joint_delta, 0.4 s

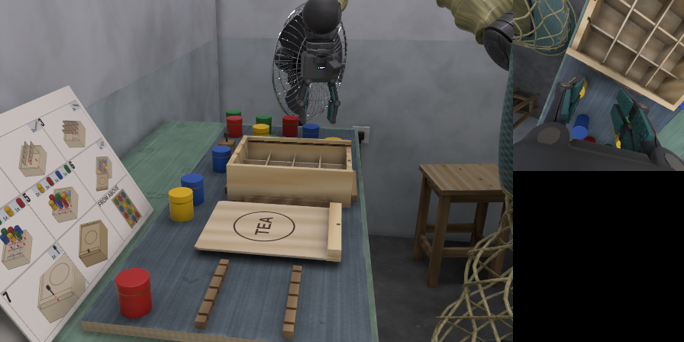R joints 144 55 34 133 -74 -66 -24, 535 -272 148, 1 1 -100, 99 -12 1, 57. Torso joints 597. Base. Camera 858 827 469, -14 -91 -38, -99 16 -1

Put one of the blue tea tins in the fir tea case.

R582636425501451405336500 T499 B500500500
